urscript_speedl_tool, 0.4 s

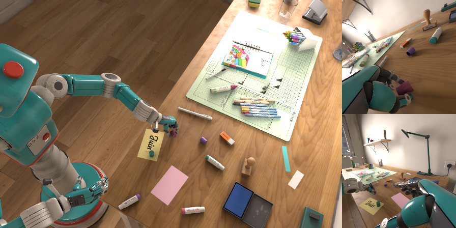R -195 744 268, 19 49 85, 98 -16 -13, 63, tips 10 -8 81, 14 69 82, 3 70 83, -8 70 80, -19 69 68. L 40 928 524, 28 90 -34, -91 12 -41, 9, tips 10 -17 82, 11 -42 83, 4 -29 46, -6 -27 41, -14 -26 37. Camera 948, 3 83 55, 100 -3 0

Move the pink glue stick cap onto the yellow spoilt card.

speedl(in_tool([0.000, 0.000, 0.000, 0.00, 0.00, 0.00]), a=5) # right
rq_move(0) # right
set_thumb([0.000, 0.000, 0.000]) # right
set_index([0.000, 0.000, 0.000]) # right
set_middle([0.000, 0.000, 0.000]) # right
set_ring([0.000, 0.000, 0.000]) # right
set_little([0.000, 0.000, 0.000]) # right
speedl(in_tool([-0.006, 0.000, 0.010, 0.00, 0.00, 0.00]), a=5) # left
rq_move(255) # left
set_thumb([0.000, 0.000, 0.000]) # left
set_index([0.000, 0.000, 0.000]) # left
set_middle([0.000, 0.000, 0.000]) # left
set_ring([0.000, 0.000, 0.000]) # left
set_little([0.000, 0.000, -0.003]) # left
